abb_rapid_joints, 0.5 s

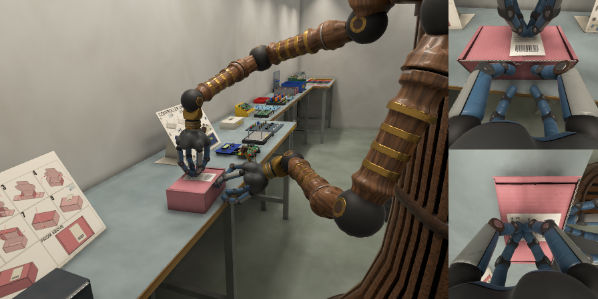R joints 45 78 -108 95 74 -73 -66, 696 -235 896, 4 -1 -100, -50 86 -3, 4, tips 0 -13 176, 10 -1 176, -1 11 176, -12 -1 176. L joints 25 23 -104 98 -39 -69 -148, 579 -195 844, 87 -22 -44, 13 -76 64, 51, tips 0 35 178, 35 0 179, 0 -35 179, -36 0 179. Torso joints 434. Base. Camera 499 933 1362, 6 -95 -31, -100 -5 -4
T_ROB_R: MoveAbsJ [45.2,78.0,-107.8,94.6,73.5,-72.8,-66.2], vmax, fine, tool0;
T_ROB_R: g_MoveTo 3.6;
T_ROB_R: Set_thumb [0.0,-12.5,176.4];
T_ROB_R: Set_index [10.4,-0.6,176.1];
T_ROB_R: Set_middle [-0.5,10.7,176.1];
T_ROB_R: Set_ring [-11.5,-0.7,176.4];
T_ROB_L: MoveAbsJ [25.3,22.8,-103.8,97.6,-39.3,-69.3,-147.7], vmax, fine, tool0;
T_ROB_L: g_MoveTo 51.1;
T_ROB_L: Set_thumb [0.0,35.4,178.3];
T_ROB_L: Set_index [35.4,0.0,178.7];
T_ROB_L: Set_middle [-0.2,-35.3,178.8];
T_ROB_L: Set_ring [-35.9,-0.1,178.7];
Set_torso [434.5];
Set_base [0.0,0.0,0.0];

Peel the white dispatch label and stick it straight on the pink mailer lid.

T_ROB_R: MoveAbsJ [46.9,77.9,-109.6,100.1,71.8,-72.7,-62.0], vmax, fine, tool0;
T_ROB_R: g_MoveTo 2.3;
T_ROB_R: Set_thumb [0.0,-12.1,176.2];
T_ROB_R: Set_index [9.7,-0.2,175.4];
T_ROB_R: Set_middle [0.2,9.5,175.4];
T_ROB_R: Set_ring [-9.6,-0.3,175.3];
T_ROB_L: MoveAbsJ [25.2,22.8,-103.6,97.6,-39.3,-69.4,-147.7], vmax, fine, tool0;
T_ROB_L: g_MoveTo 52.4;
T_ROB_L: Set_thumb [0.0,36.2,178.9];
T_ROB_L: Set_index [35.6,0.0,178.8];
T_ROB_L: Set_middle [-0.2,-35.1,179.1];
T_ROB_L: Set_ring [-35.4,-0.1,179.1];
